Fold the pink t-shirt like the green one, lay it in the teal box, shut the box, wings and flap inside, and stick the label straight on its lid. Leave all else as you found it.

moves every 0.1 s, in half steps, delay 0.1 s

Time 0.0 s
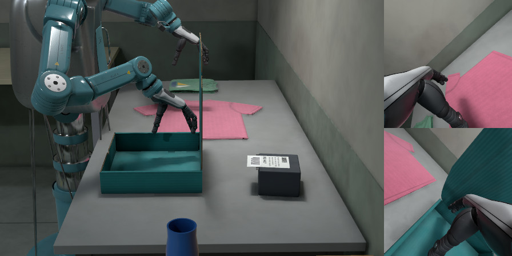C521 R485648638500600500600500507096t515488623i521606624m504606625e408602584 L498621743500600500400500493096t515512623i521394624m504394625e453586811

hold
B496503498
B486511493
B473520488
B464527484
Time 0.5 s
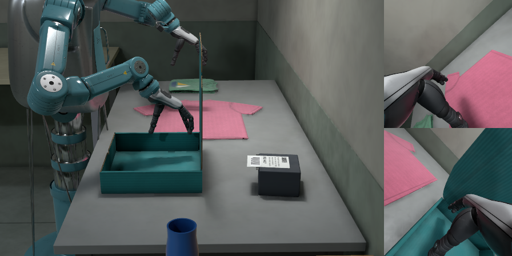C521 R481648639500600500600500506096t515488623i521606624m504606625e404602586 L495621743499600500400499494096t515512623i521394624m504394625e452586812

B461529483
B465526484
B474519488
B488510494
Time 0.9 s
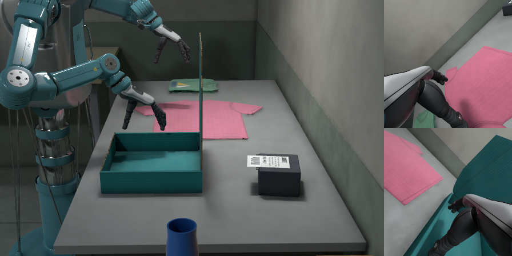C521 R459648646500600500600500501096t515488623i521606624m504606625e381602596 L479620750500600500400500499096t515512623i521394624m504394625e440586819

hold
hold
hold
hold
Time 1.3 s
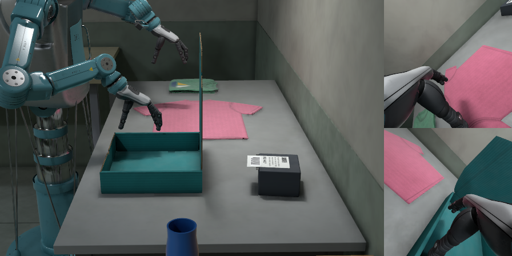C521 R458648646500600500600500500096t515488623i521606624m504606625e377602599 L478621750500600500400500500096t515512623i521394624m504394625e438586821

hold
hold
R503500506t500501500i500499500m500499500 L496506499500498500500t500499500i500501500m500501500
R503500511t500505501i500497501m500498500 L489510501500496500500t500495501i500503501m500502500
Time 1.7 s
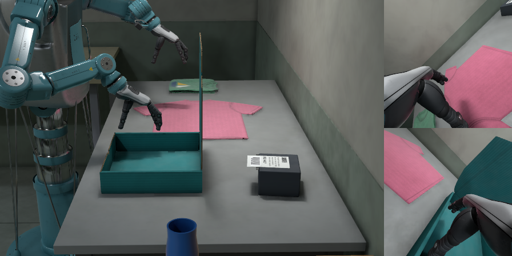C521 R458648646500600500600500500096t515488623i521606624m504606625e377602599 L478621750500600500400500499096t515512623i521394624m504394625e438586821

R506500517t500518504i500489503m500493501 L483516501500494500500t500480504i500513503m500509500
R510500522t500505501i500495501m500498500 L479522500500494500500t500495501i500505501m500503500
R510498525m500496500 L477524498500492500500i500501500m500499500
R511498526t500501500i499500500m500500499 L476526500500492500500t500499500i499500500m500500501
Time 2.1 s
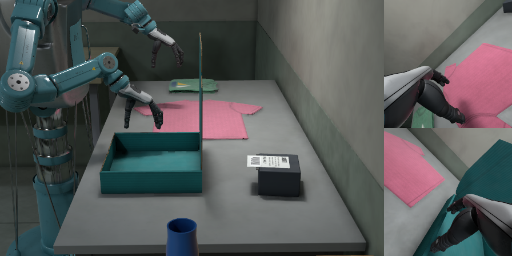C521 R459648650500600500600500500086t515498626i521597626m504602626e380606601 L474625750500600500400500495085t515501626i521403626m504399625e437588821

R511500526t500499499i500500499m500499499 L477526501500492500500t500501499i500500499m500503500
R510500525t500502499i500497499m500495500 L479526500500492500500t500498499i500503499
R508500527t500501499 L479526500500492500500t500499499m500504499
R510500525t500504500i500496500m500494501 L479528500500492500500t500496500i500504500m500505500
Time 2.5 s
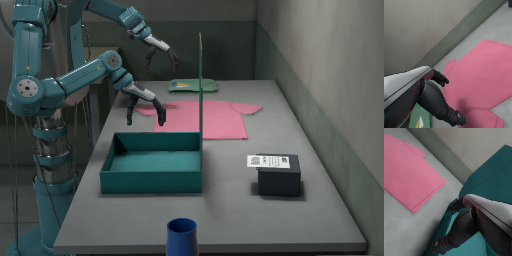C521 R462648656500600500600500500084t515498624i521596625m504598625e384611606 L469630750500600500401500489084t515501624i521404625m504401625e436592820

R510500525t500505500i500495500m500495500 L480528501500492500500t500496500i500505500m500505500
R511500526t500505500i500494500m500495500 L480528501501492501500t500495500i500506500m500505500
R511500526t500505500i500495500m500495500 L480528498500492500500t500496500i500505500m500505500
R508500527t500505500i500494500m500495500 L480530498500492500500t500495500i500506500m500505500
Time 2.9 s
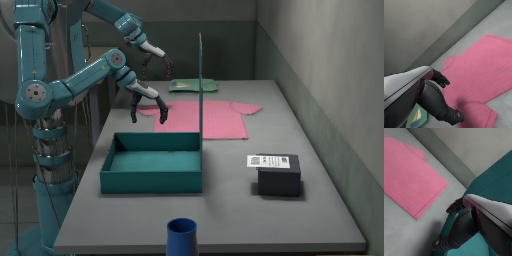C521 R464648662500600500600500500072t515504624i521590625m504592625e388615610 L465636750500600500401500483073t515496624i521410625m504407625e434597819

R508500527t500505500m500495500 L480530501500494500500t500495500m500505500e493512496
R510500528t500504500i500495500m500495500 L480530501500494500500i500505500m500505500
R510506528t500504500i500496500m500495500 L483530501500492500500t500496500i500504500m500505500
R511510526t500504500i500495500m500495500 L483532501500492500500t500496500i500505500m500505500
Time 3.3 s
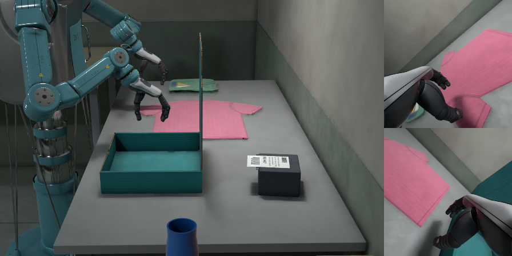C521 R466648667500600500600500500061t515509624i521584625m504586625e392619615 L460643750500600500402500478062t515491624i521416625m504413625e432600818

R508514527t500504500i500495500m500495500 L482532499500492500500t500496500i500505500m500505500
R508518527t500504500i500495500m500495500 L482532499500492500500t500496500i500505500m500505500
R510522528t500504500i500496500m500495500 L483534501500492500500t500496500i500504500m500505500
R510526528t500504500i500495500m500495500 L483534501500492500500t500496500i500505500m500505500
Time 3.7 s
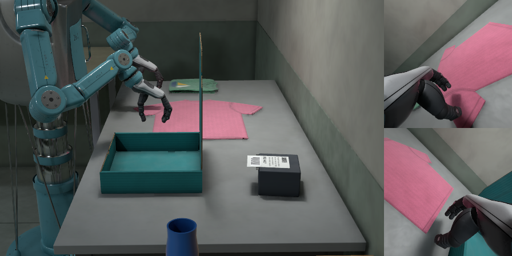C521 R468651673500600500600500500050t515513624i521578625m504580626e394622621 L457650750500600500404500472051t515487624i521422625m504419625e429604817

R510528528t500504500i500495500m500495500 L483534501500492500500t500496500i500505500m500505500
R508528527t500504500i500495500m500495500 L484534499500494500500t500496500i500505500m500505500
R507524522t500504500m500496500 L489528501500494500500t500496500m500505500e493508496
R505518515t500504500 L492520500t500496500
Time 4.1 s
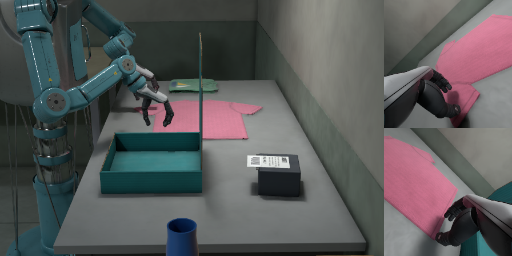C521 R470657679500600500600500500040t515518624i521572625m504573626e396625626 L453657750500600500406500467040t515482624i521428625m504426625e426609815

R503508508t500506499i500496499m500497499 L496510502500498500500i500502500m500501500
Rt501513497i500491498m500495498 Lt500488498i500508499m500504499
R500500500t500501500i501500500m500499500 L500500500t500498500i500501500m500501500
Ri500504501m500502501 Li500497500
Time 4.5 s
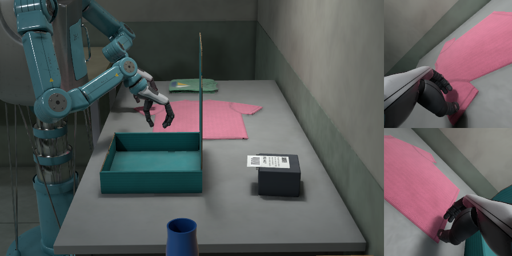C521 R470659680500600500600500500025t516528623i521566624m504569624e396626628 L452659751500600500406500465028t515474624i521433625m504430625e425609815

hold
Lm500499500
R500502500i500501500 L499504501
R499506499500500497500 L497508503501498499500t500501500
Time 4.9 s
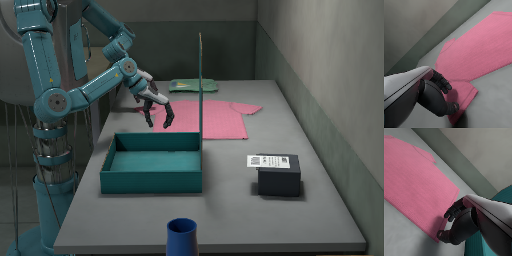C521 R470659680500600500600500500033t515523624i521571625m504571625e396626628 L452659751500600500406500466033t515477624i521428625m504429625e425609815

R499514499500500494500 L496514504501494496500
R498520496500500494500 L493518505503492494500
R498524496501500493500 L492522506503492494500
R497524497500500492500 L495524506503492494500
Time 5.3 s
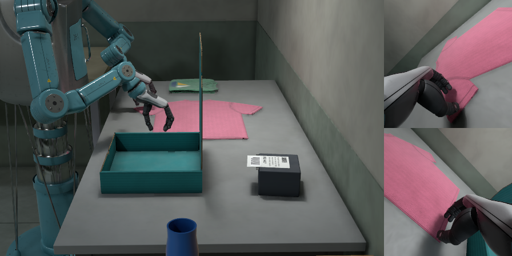C521 R470662680504600500600496500034t515523624i521572625m504571625e393626628 L451662752503600502408503462034t515478624i521428625m504429625e424611814

R496526499498500493500 L497526503501494496500
R497526500500500494500 L499526501501496496500
R500522500 L500522500
R500516500 L500516500
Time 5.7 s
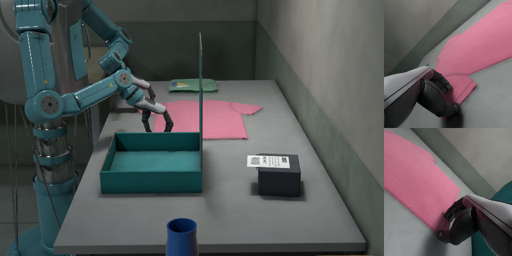C521 R470668680508600500600492500034t515523624i521572625m504571625e390626628 L451668752506600503410507458034t515478624i521428625m504429625e421614813

R500514500 L500512500
Re501500496
hold
Rt501499501 Lt501502501
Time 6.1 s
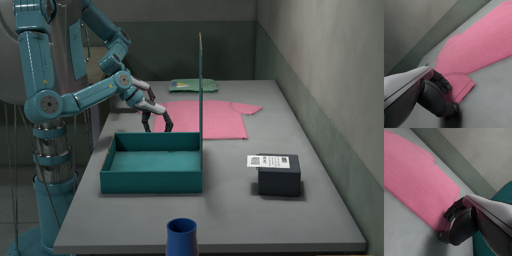C521 R470668680509600500600491500034t514523624i521572625m504571625e390626628 L451668752506600502410507458033t514476624i521428625m504429625e421614813

hold
R501512499t501502500i500498500m500498500 L500508503t501499500i500501500m500501500
R501508499t502511498i500493499m500496499 L500506503503498500500t502490498i500507499m500504499
R500506497t502522495i500486497m500492498 L501504501t502478494i500514497m500508498
Rt504532489i499481494m500489496 Lt503468488i500521493m500511496
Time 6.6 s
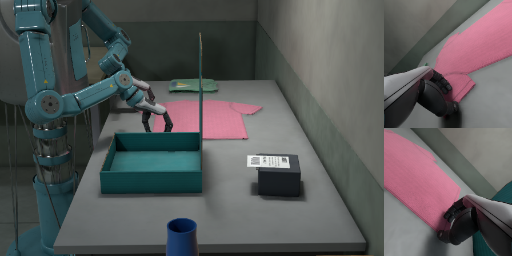C521 R470668680508600500600492500026t515527623i521567625m504569625e390626627 L451668752506600503410506457025t516471623i521432625m504431625e421614813

R500502500t502521492m500491497 Lt502477491i500516495m500509497
Rt500505498i500495499m500495499 Lt501493499i500506499m500505500
Rt500499502i501499501m500500502 Lt500503502i499502500m500500501
Rt500496502i501500501 Lt499506504i499501501m500500502
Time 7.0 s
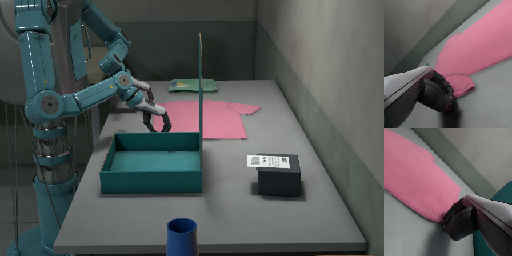C521 R470668680508600500600492500001t516543619i520558623m504560622e390626627 L451668752506600503410507457000t517454619i521442623m504440623e421615812

Rt499495502i500501501m500501501 Lt499506503i500500501m500499501
Rt499492502i500504501m500503501 Lt499509503i500496501m500497501
Rt499489503i500507502m500505501 Lt499513503i501493502m500495501
Rt499489503i500507502m500506502 Lt499513503i500492502
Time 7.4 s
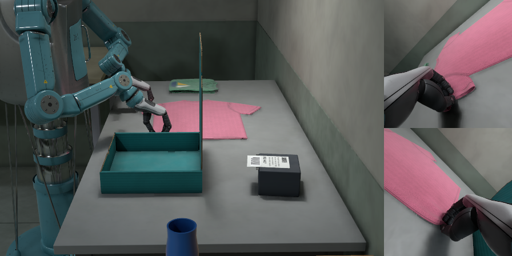C521 R470668680509600500600491500010t516536622i521560624m504562624e390626627 L451668752506600503410507457007t516462622i521441624m504438624e421614812

Rt500491502i500506501m500505501 Lt500511502m500497501
Rt500492501i500503500m500502500 Lt500509502i500496501
Rt500492501i500501500 Lt500509501i500497500
Rt500492501 Li500499500
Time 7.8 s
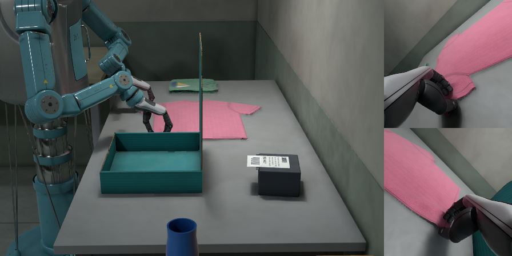C521 R470668680509600500600491500022t515530624i521567625m504567625e390626627 L451668752506600503410507457022t515471624i521434626m504434625e421614812

Rt500500501i500499500 Lt500505501i500502500m500501500
Rt501510498i500494498m500497499 Lt500497500i500504499
Rt502519495i500488497m500494498 Lt501489498i500507498m500503499
Rt502522493i500487496m500493498 Lt501482495i500510497m500505498
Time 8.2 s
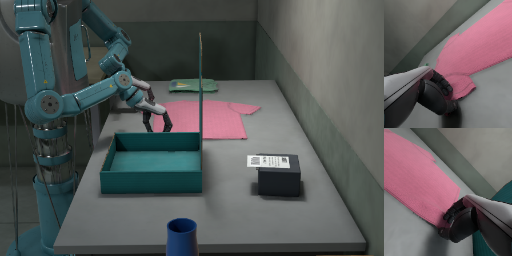C521 R470668680508600500600492500016t516533623i521563624m504565624e390626627 L451668752506600503410507457021t515472624i521436625m504435625e421614812

Rt501513496i500492498
Rt500503499i500497499m500498500 Lt500494498i500504499
Rt499500500i499498500m500500501 Lt500499500m500501500
Rt499498501i499500500
Rt499499501i500499500 Lt501497499i500503499m500501500
Rt500502500i500498500m500499500 Lt501491497i499507498m500503499
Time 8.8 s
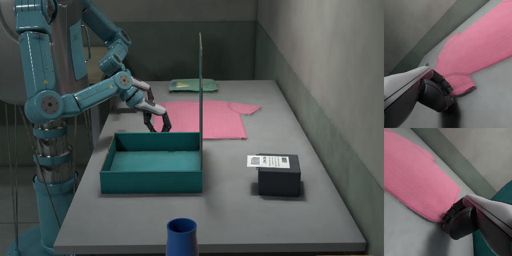C521 R470668680509600500600491500003t516541622i521558624m504560624e390626627 L451668752506600503410507457003t516459621i521442623m504439623e421614812

Rt500505499i500496499m500498500 Lt501487495i499509497m500505499
Rt501511496i500492498m500496499 Lt502480491i499515494m500507498
Rt501515494i500489496m500494498 Lt503477488i499518492m500507497
Rt502519491i499486494m500493497 Lt504476487i500519492m500507497
Rt503523489i499483493m500492497 Lt504475487i501520492
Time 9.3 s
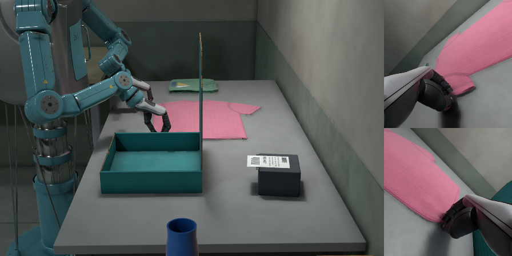C521 R470668680509600500600491500000t516542622i521557624m504557623e390626627 L451668752506600503410507457000t515457621i519442624m504444623e421614812

Rt503525487i498481492m500492497 Lt504474486i500521491m501507498
Rt503527486i498480491 Lt504474486i493517492m501508497
Rt504529484i499478490m501491496 Lt505474486i494518492
Lt507474486i499520490m500510496
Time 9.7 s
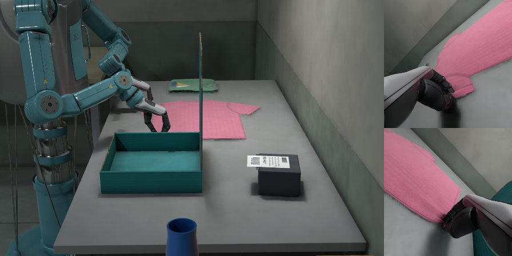C521 R470668680509600500600491500000t514543622i518557624m504555623e390626627 L451668752506600503410507457000t512455620i521445624m504443623e421614812

Rt505529484i497479490m501490496 Lt507473486i498521490
Lm500511495
Ri497478489 Lm501511495
Rt505530483m501490495 Lt507472484i497521489
Lm501512495
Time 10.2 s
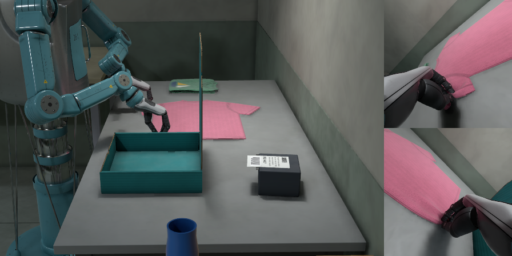C521 R470668680509600500600491500000t515544622i523555624m504555624e390626627 L451668752506600503410507457000t513455621i523446624m503444624e421614812

Li497522489
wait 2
Lt508471484
R500500500 L501500501500502500500
R501496501 L504492501499504501500e509490505
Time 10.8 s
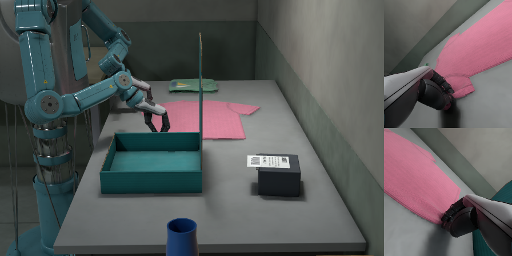C521 R470668680509600500600491500000t516544622i523555624m505555624e390626627 L451668752506600503410507457000t512455621i521446625m502444624e421614812

R503492500500500503500 L507480501499506501500i498523489e513484509
R506484500500500506500 L510468501499510504500
R506480500499500507500 L514462499497512506500i498523488
R507480501500500506500 L517462499497514506500t507470483m502512494
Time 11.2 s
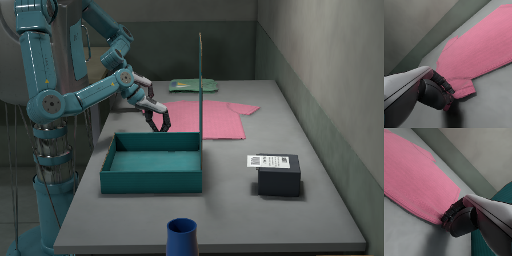C521 R470666680506600500600494500000t516544622i523555624m505555624e391626627 L453663752504600502407505463000t512456622i522446625m502445625e423612814

R508484500500500506500 L518466501499514504500
R508486500500500508500 L521468500499512504500
R510488501500500508500 L524472500499512504500
R510490501500500506500 L524474500499514504500
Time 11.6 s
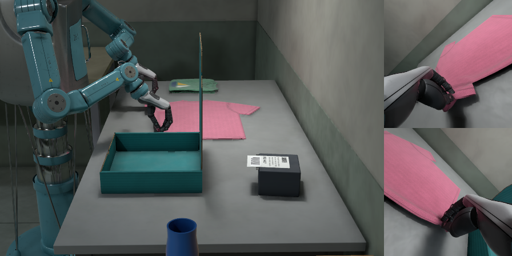C521 R472662680500600500600500500000t516544622i523555624m505555624e395626628 L457656752501600500404501472000t512456622i521446625m502445624e426607818

R511490499499500504500 L527476500499514504500
R511490499500500503500 L530478500499512504500e516472512
R513492501500500503500 L531480501500512506500
R513494501500500506500 L534480501499512504500
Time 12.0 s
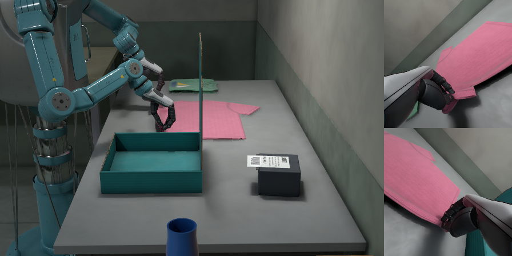C521 R474660680498600500600502500000t516544622i523555624m505555624e399625629 L462651752498600500402498481000t512456622i521446625m502445624e429602820

R516492501 L535480500499512504500
R517494499499500504500 L537482501499514504500
R517494499499500504500 L541484500499514504500
R518496501502500504500 L543488501499512504500
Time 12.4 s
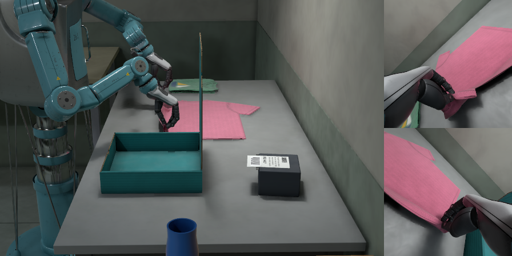C521 R477659680494600500600506500000t516544622i523555624m505555624e403625630 L470647752494600500401494491000t512456622i521446625m502445624e431597822

R518498501502500504500 L541490500499512504500
R514498499 L534492498499510501500
R510500498499500501500 L523494499499506501500
R506500500 L511498499
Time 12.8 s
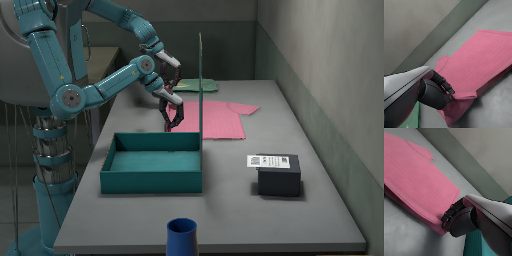C521 R481658680492600500600508500000t516544622i523555624m505555624e406624632 L478645752491600500400491499000t512456622i521446625m502445624e433593822

L504500501500502500500
hold
hold
hold
hold
